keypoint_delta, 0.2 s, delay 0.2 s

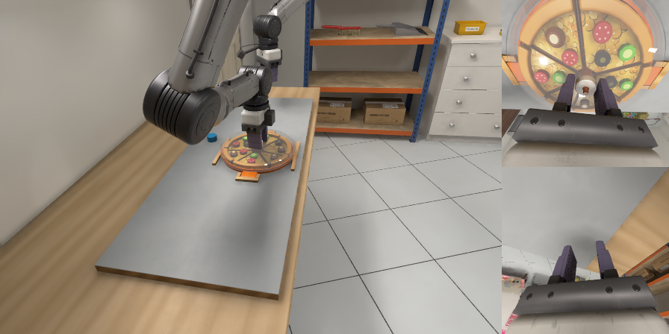R 45 368 1174, 0 100 0, -41 0 91, 35. L -7 432 803, 0 100 0, 36 0 93, 35. Base. Camera 495, -3 54 84, 100 6 0

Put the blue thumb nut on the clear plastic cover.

R500500500 L499493500501500505499500496 B500500500
